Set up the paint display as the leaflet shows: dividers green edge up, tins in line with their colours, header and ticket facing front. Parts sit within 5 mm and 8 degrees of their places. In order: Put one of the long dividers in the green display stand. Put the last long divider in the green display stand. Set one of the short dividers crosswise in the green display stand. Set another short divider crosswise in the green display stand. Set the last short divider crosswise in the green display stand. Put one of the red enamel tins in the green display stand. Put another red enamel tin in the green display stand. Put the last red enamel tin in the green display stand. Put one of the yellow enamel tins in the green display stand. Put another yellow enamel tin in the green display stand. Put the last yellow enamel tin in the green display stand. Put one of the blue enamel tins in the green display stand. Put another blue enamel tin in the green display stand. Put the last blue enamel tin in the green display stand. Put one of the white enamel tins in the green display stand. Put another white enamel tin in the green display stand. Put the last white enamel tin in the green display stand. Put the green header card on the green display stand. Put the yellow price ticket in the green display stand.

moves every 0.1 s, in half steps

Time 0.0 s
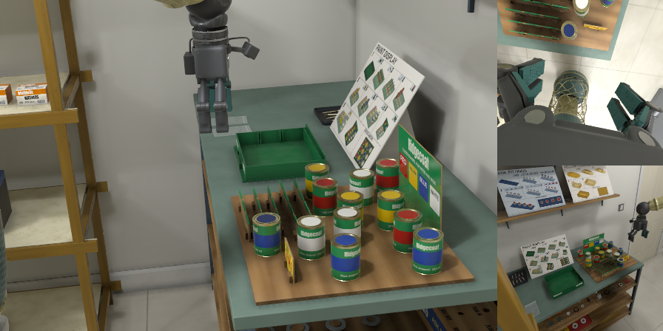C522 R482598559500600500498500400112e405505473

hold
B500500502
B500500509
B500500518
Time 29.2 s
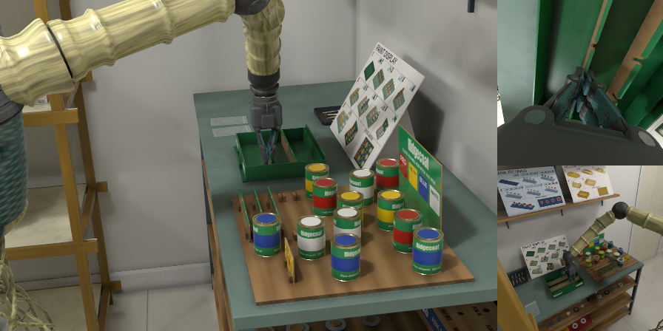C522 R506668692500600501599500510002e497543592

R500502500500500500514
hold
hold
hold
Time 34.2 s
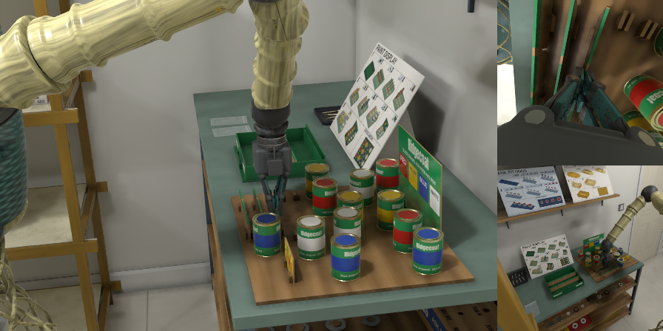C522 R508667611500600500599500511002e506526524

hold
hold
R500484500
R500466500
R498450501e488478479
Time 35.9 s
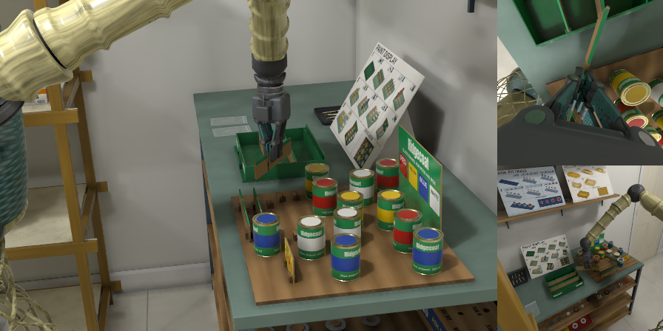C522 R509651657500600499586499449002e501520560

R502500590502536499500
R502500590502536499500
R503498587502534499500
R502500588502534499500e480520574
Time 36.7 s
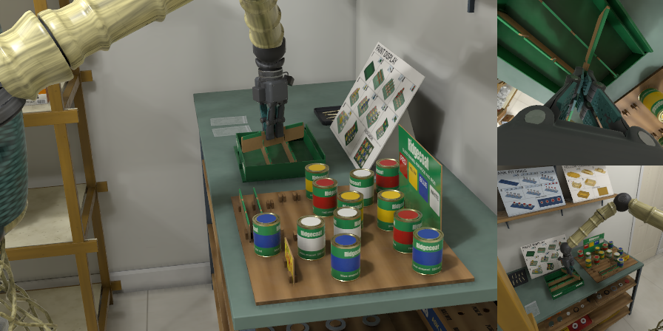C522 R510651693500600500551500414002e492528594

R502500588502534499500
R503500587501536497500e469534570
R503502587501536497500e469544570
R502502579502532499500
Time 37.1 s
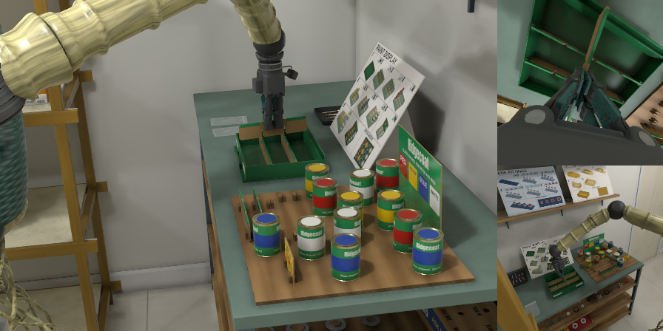C522 R510652714500600500524500403002e485536610

R502504570502526499500
R502504552502520499500
R502508537500514500500
R500506518499508498500
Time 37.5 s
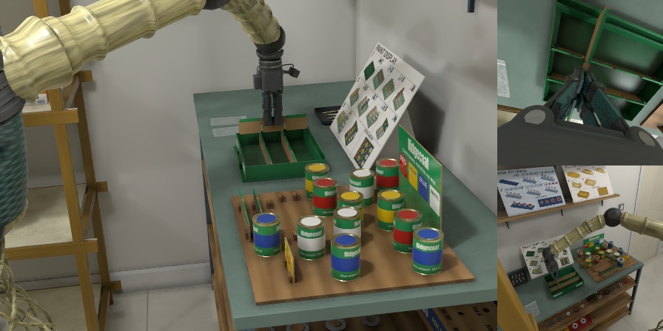C522 R511653724500600500511500401002e479543620

R500502504
R500496500502500499500
hold
R500502500
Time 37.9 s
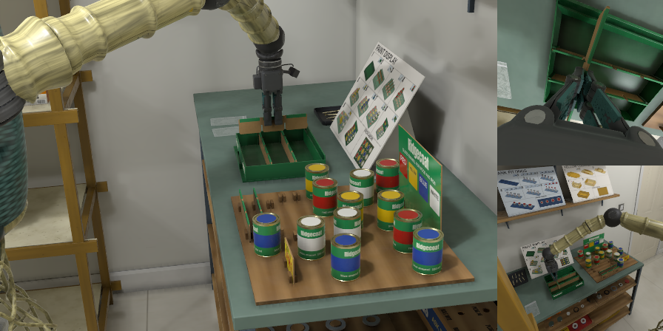C522 R511653724500600500510500401002e479544620

R498510501
R494518501
R496520500
R497522499
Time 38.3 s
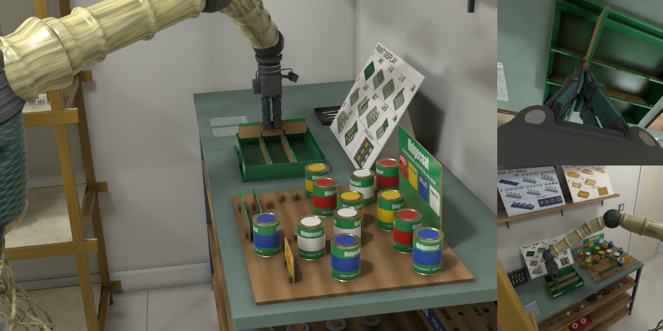C522 R510656724500600500510500401002e478545621

R500520500
R498524501
R500530500
R500538500e504528500
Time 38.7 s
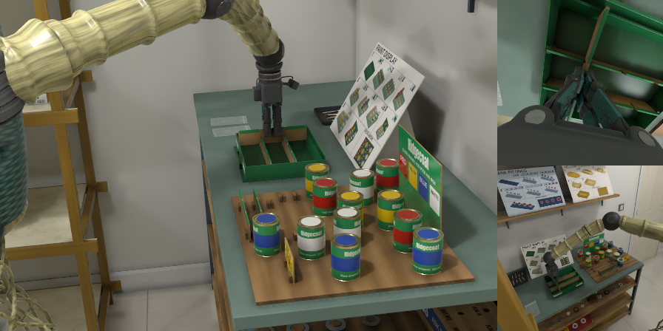C522 R510662724500600500510500401002e478549622

R500538500502500499500
R499534498
R500518500
R498504501
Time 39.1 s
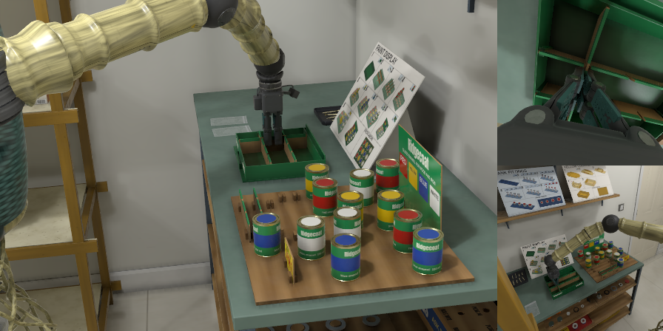C522 R510668724500600501510501401002e479553622

R498502501500500500500
hold
hold
R500502500500500500514
hold
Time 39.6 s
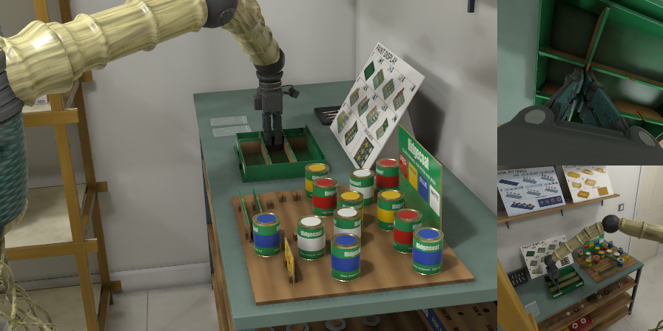C522 R510668724500600501510501401003e479553622

hold
hold
hold
hold
hold
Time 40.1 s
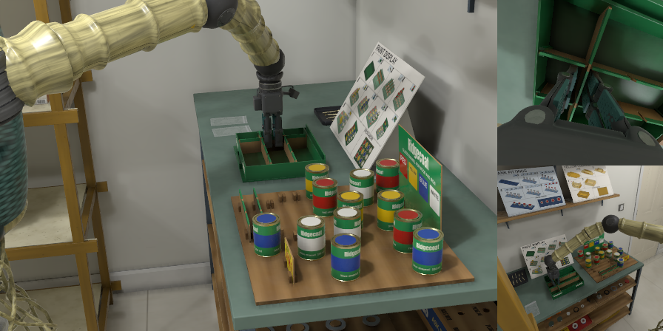C522 R510668724500600501510501401020e479554623

R500478500
R499454498
R498428492500498500500
R497418479500492500500e510434469
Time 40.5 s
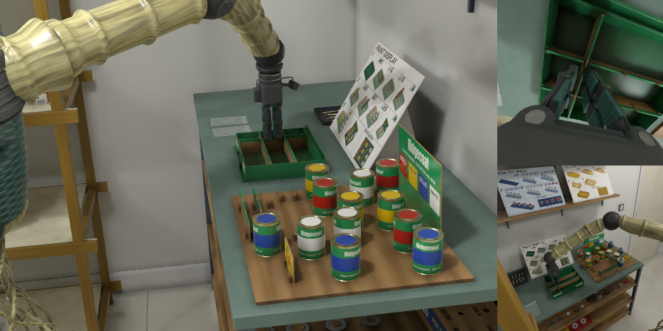C522 R510660724500600501511501401020e479547621

R497434451500480500500e524430447
R494462421498470501500e535434428
R491486407498464501500e538446422
R493496406498462501500
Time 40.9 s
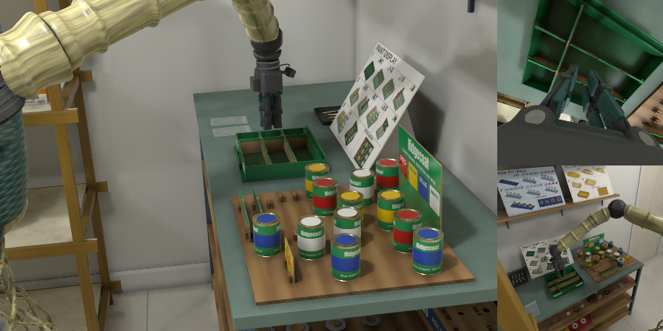C522 R509650709501600501530501405020e485532607

R491502405498462501500
R491500405498462501500
R491500405499462503500e530470419
R491500405499464503500e530476419
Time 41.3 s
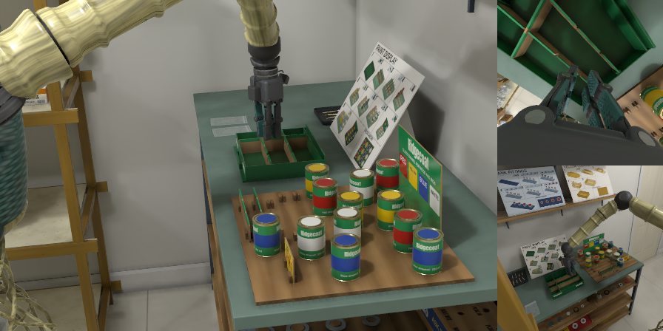C522 R507650689500600501556501417020e492524591

R491500407498464501500e528478418
R491500407498462501500
R492498409498462501500
R491498407498464501500
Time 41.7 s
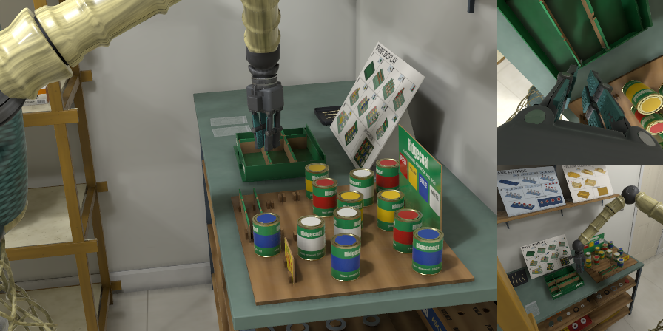C522 R506650669500600501576500436020e497519573

R491500407498464501500e518488416
R491500407498462501500e518492412
R491500407500464500500e513492414
R491500407498464501500e509492416
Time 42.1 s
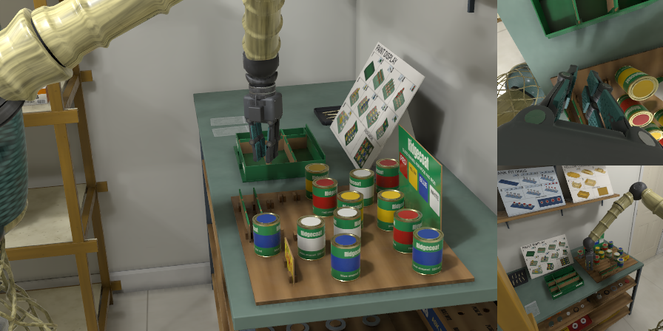C522 R504650651501600501590500456020e500516555

R490500408498464501500e508496414
R490498409498464501500e506496413
R491500407498462501500e503498412
R490500409498464501500e500500411
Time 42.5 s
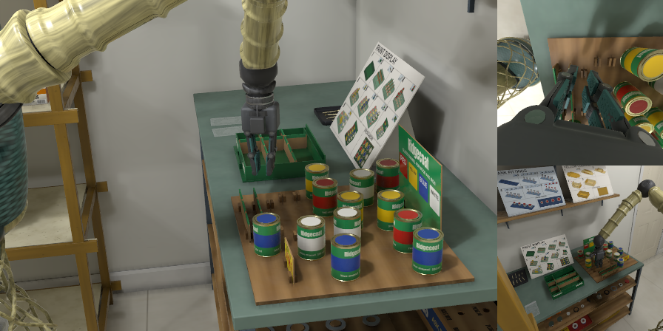C522 R503650631500600501598500481020e502515536

R491500416498466501500e497502415
R492500426500470500500e495504425
R495500443500478500500e496504440
R496500460498484501500e496504460
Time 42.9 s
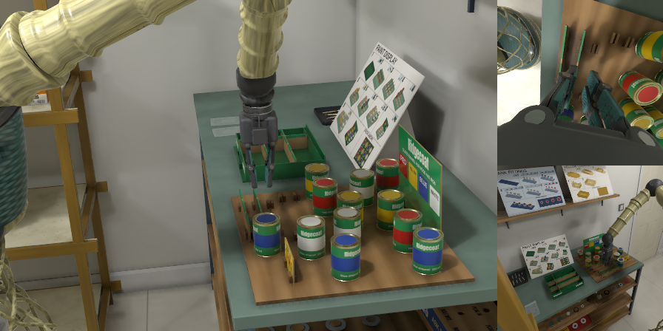C522 R501650613500600502600500507020e501516519

R497502479
hold
hold
R496522502
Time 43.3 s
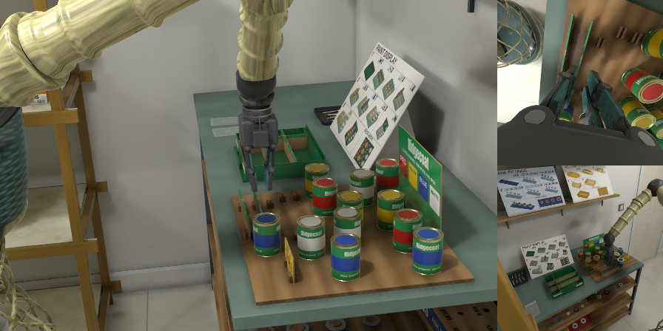C522 R501650610500600501599500511020e501516517

R496544500500498500500
R496556500e515526526
R496556500e516528525
R495552498499500498500e515526526
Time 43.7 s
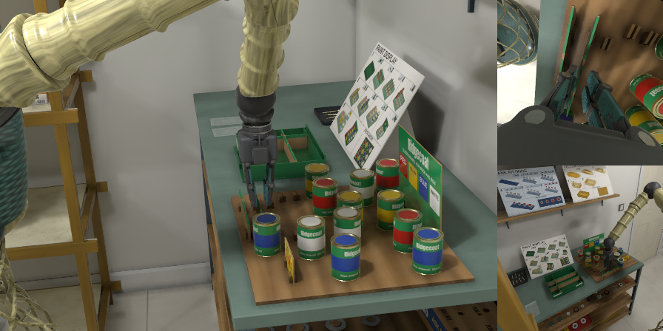C522 R500661610500600500599500511020e504521522

R496542500
R496524502
R498506501
hold
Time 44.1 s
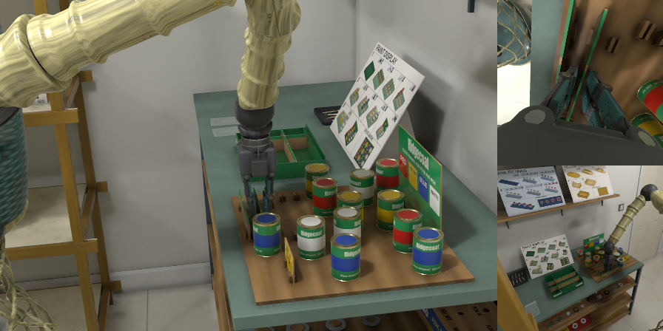C522 R499667610501600500599499511020e505524526

hold
R500500500500500500480
hold
hold
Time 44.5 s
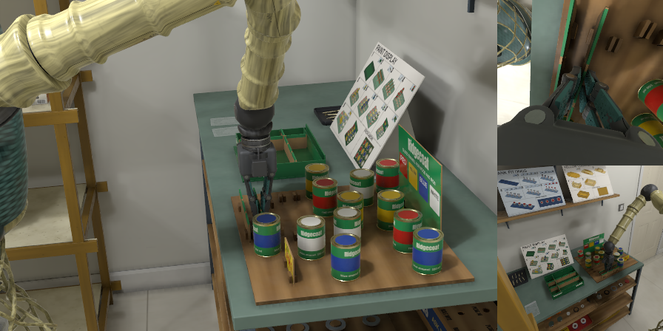C522 R499667610500600500599500511003e505524526

hold
hold
hold
R498482501
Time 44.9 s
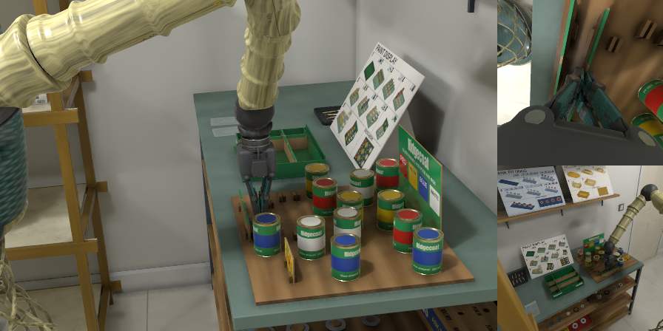C522 R499667610500600500599500512003e505524526

R498464501
R498450501e488478475
R501444506500502500500
R505448529500514500500
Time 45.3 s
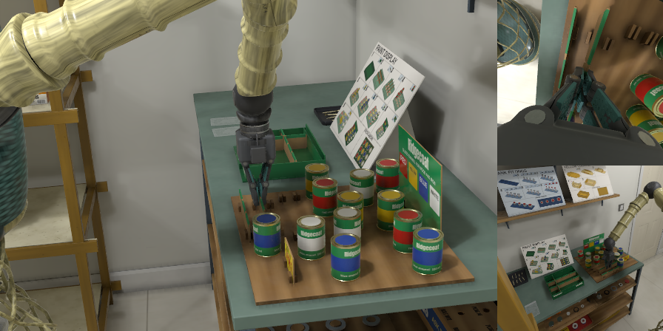C522 R499658610501600500599499511003e503519521

R507458557500526500500
R509474575500534500500e499488563
R511488583500536500500e502496574
R512496581500536500500e501500577
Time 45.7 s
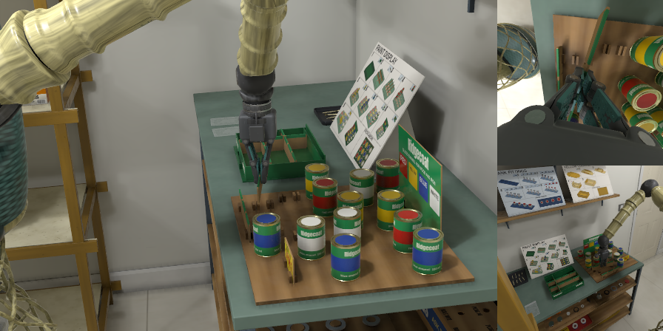C522 R501652622501600500600499491003e502516533

R512498581502538499500e499502578
R512500581502538499500e497504574
R510500582502538499500e496504575
R510500582502538499500e493506574
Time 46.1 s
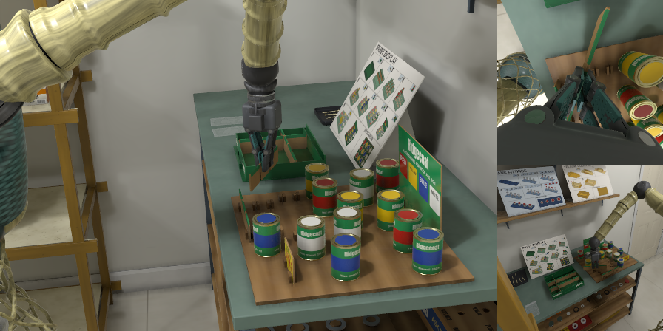C522 R503651640500600500593500464003e501517550

R512500581502538499500e491506575
R511498579500536500500e490510573
R510498582500536500500e488510572
R510500582501538497500e485510571
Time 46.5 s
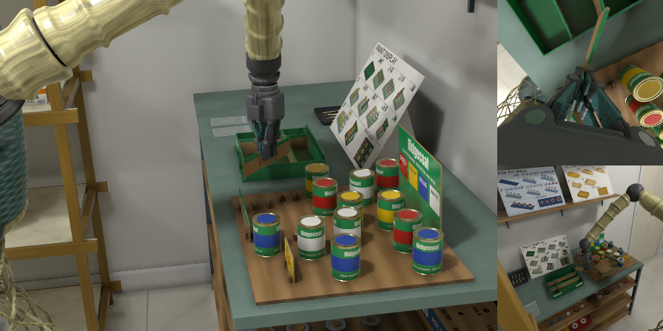C522 R505651657500600500580500440003e499519566

R512500581501538497500
R512500581502538499500
R512498581502538499500
R510500582501538497500e481522568
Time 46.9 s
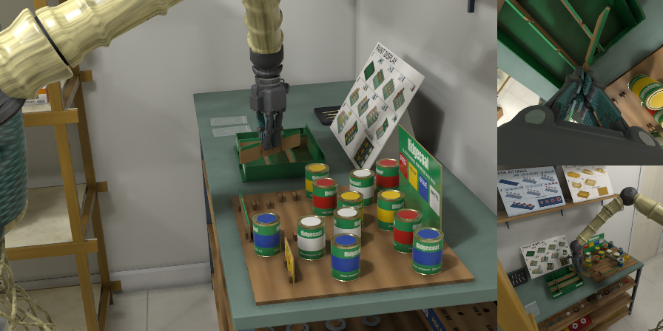C522 R508651677500600500556500417003e495522582

R510500582501538497500e481524567
R512500581502536499500
R512500581502536499500
R510502577502536499500
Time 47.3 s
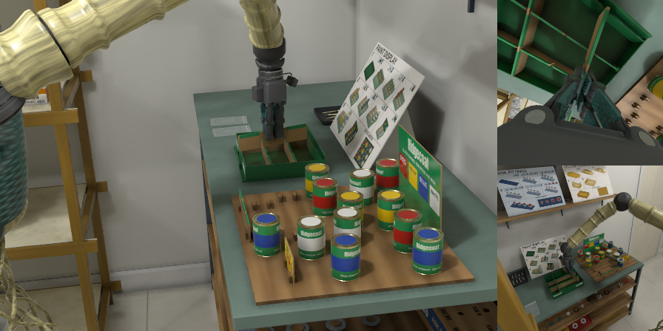C522 R510651694500600500532500405003e490527596

R507504572501534497500
R508504558501526497500
R506506541500518500500
R503504521500510500500
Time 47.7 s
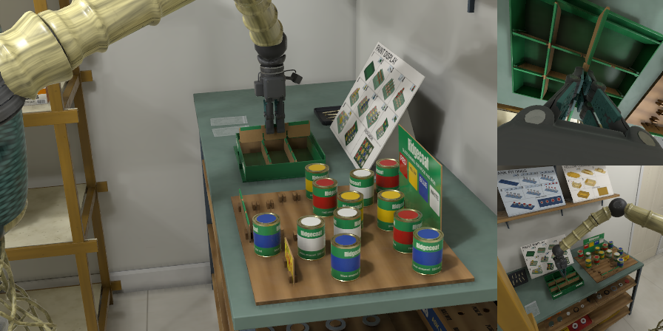C522 R512653707500600500512500401003e485533607

R500502504502504499500
R499500498
hold
hold
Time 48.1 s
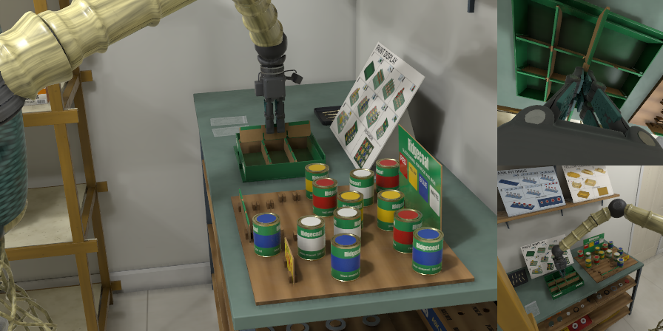C522 R512653708501600500510500401003e485533608

hold
R502500499
hold
hold
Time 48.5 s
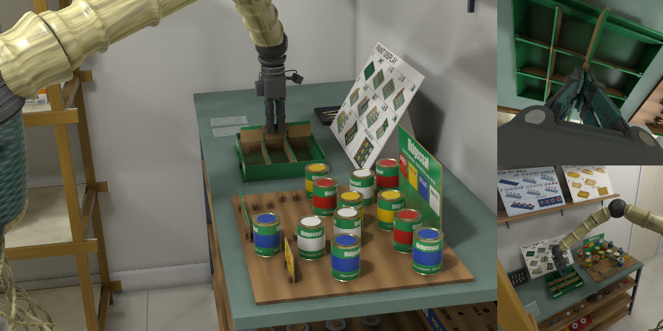C522 R512653708500600500510500401003e485533608

hold
R500510500e505512497
R500520500
R502526499501498502500
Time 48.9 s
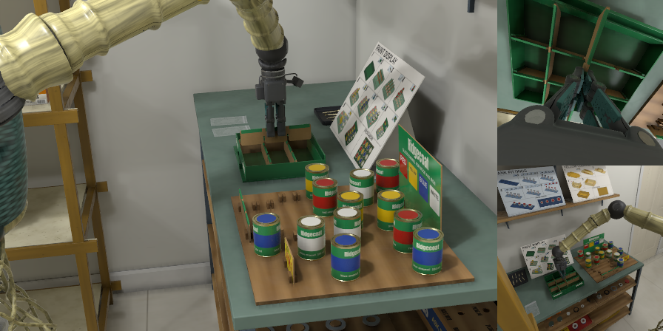C522 R512656708500600500510500401003e486536608

R501520502
R498520501500500500500
R497522499
R499530498
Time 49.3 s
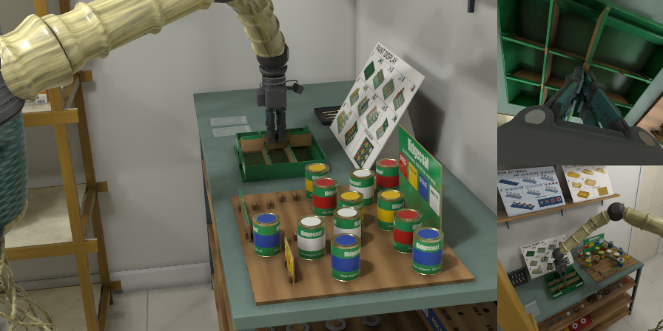C522 R512661708500600500511500401003e486539609

R500538500
R500538500
R498530501
R498516501
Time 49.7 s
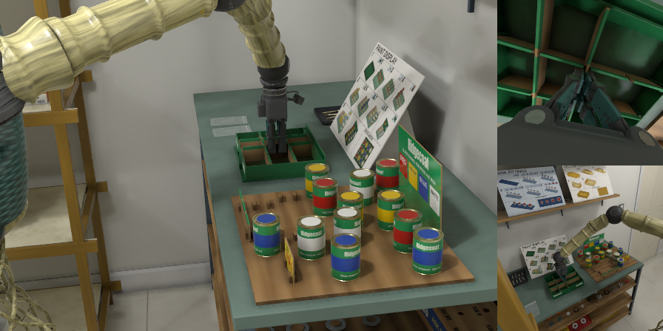C522 R512668708499600500511500401003e486543611

R498506501
hold
hold
R500504500499500498514
hold
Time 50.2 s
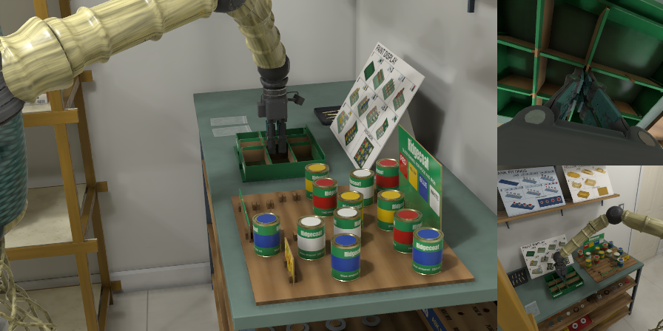C522 R512668708499600500511500401008e486544611

hold
hold
hold
hold
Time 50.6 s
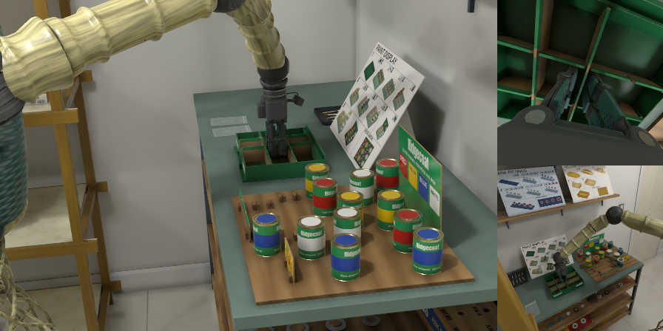C522 R512668708500600500511500401020e486544611

hold
R500478500e504488489
R498454496e505472482
R497432484500494500500
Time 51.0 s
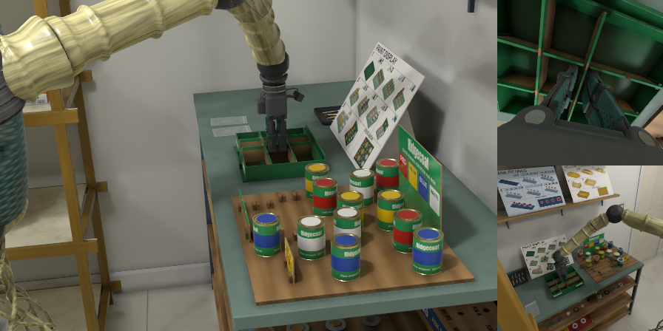C522 R512665708500600500511500401020e487541609

R492428469500484500500
R489440448501474502500
R485462430501468502500
R485480421500466500500e526460428
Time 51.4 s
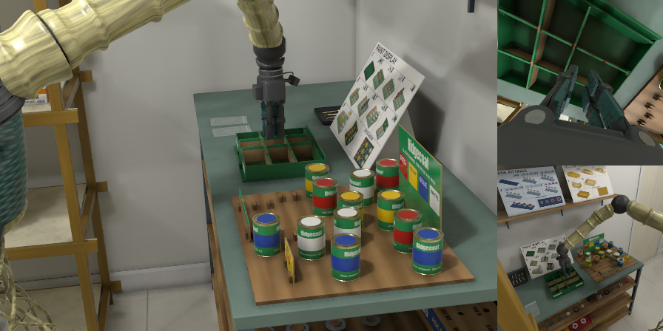C522 R510652697500600501527501404020e489528598

R485490421498464501500
R483496422498464501500
R484498424498464501500
R483500422498464501500
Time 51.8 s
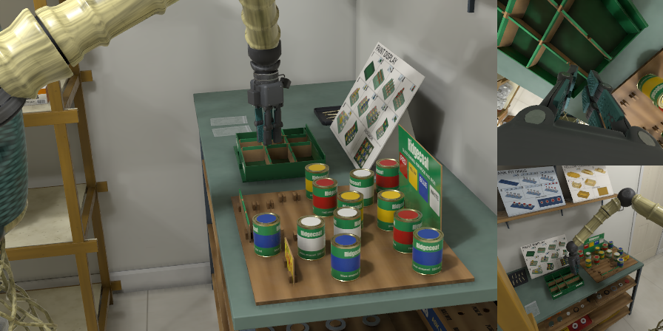C522 R507650681501600501552500414020e494521584

R483500422498464501500e520484431
R483500422499466503500
R483500422499464503500
R484500424500464500500
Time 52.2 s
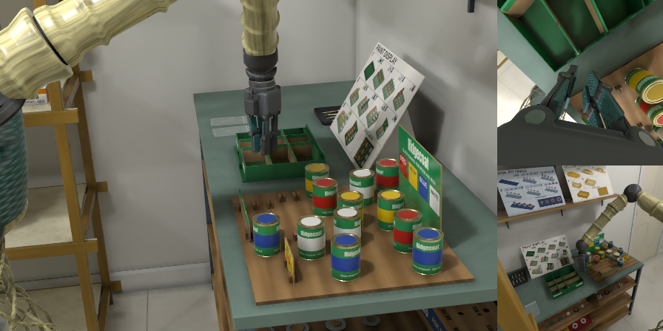C522 R503650663500600501573501431020e498517569

R482500424500464500500e512488432
R483498422498464501500e513494430
R483500422498464501500e511494429
R484500424498466501500e507492430
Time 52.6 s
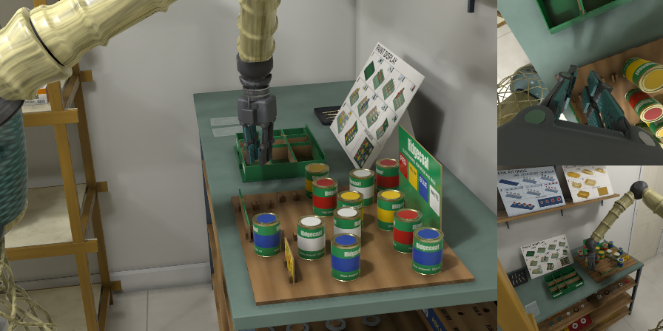C522 R500650647500600501588500453020e500515554

R482498424498466501500e505494431
R481500423498464501500e504496429
R483500422500464500500e503496426
R483500422500464500500e502498424
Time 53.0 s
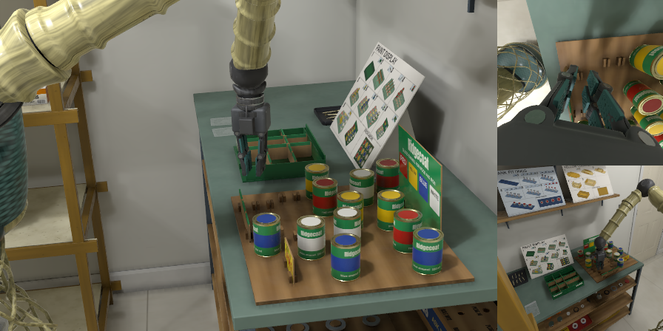C522 R497650630500600501598500478020e501514539

R484498424498464501500e499500428
R484500428498466501500e498502430
R484500434498470501500e496502435
R486500447498476501500e496502449
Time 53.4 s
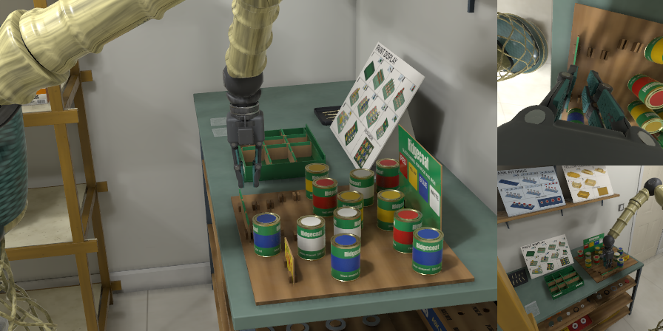C522 R494650614500600501600500503020e501514523

R491500462500484500500
R496500482500490500500
R497500495
hold
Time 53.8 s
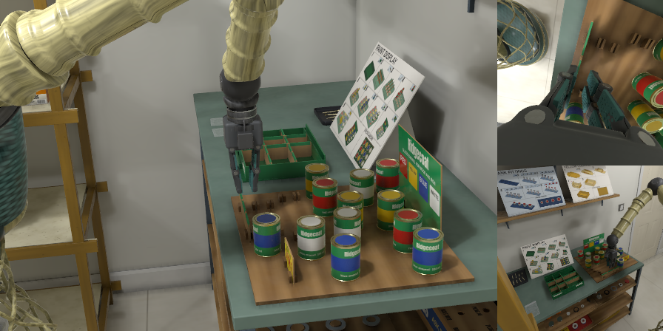C522 R492650609500600501599500512020e500514518

hold
R497520499
R496544500
R494556501499502498500e517526532
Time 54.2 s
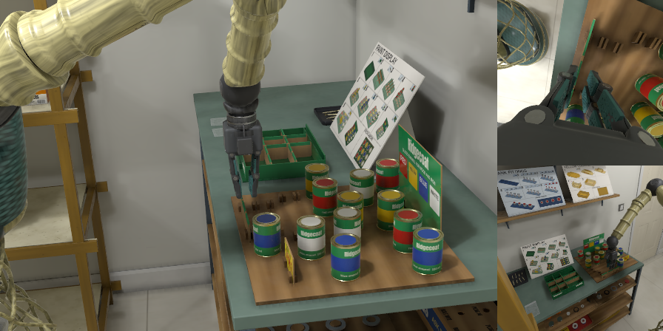C522 R492655609500600501599500512020e501516521

R494554501
R495550498
R495542498500500500500
R496524500
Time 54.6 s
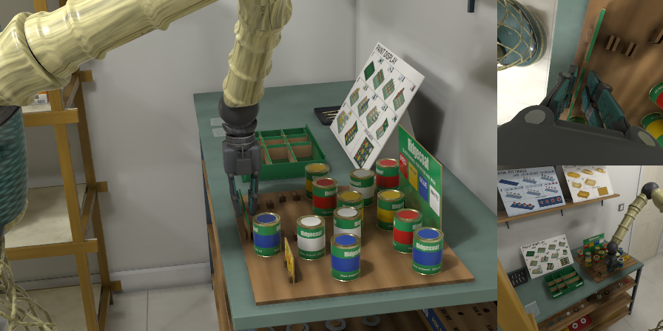C522 R491665609500600500599500511020e504521527

R498508501
hold
hold
hold
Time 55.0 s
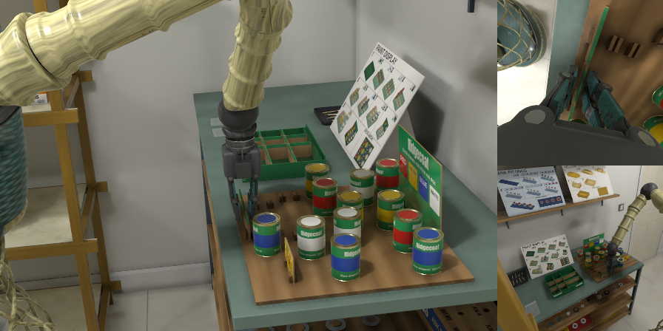C522 R491667609500600500599500511020e504522528

hold
R499498503
hold
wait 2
R500500500500500500480
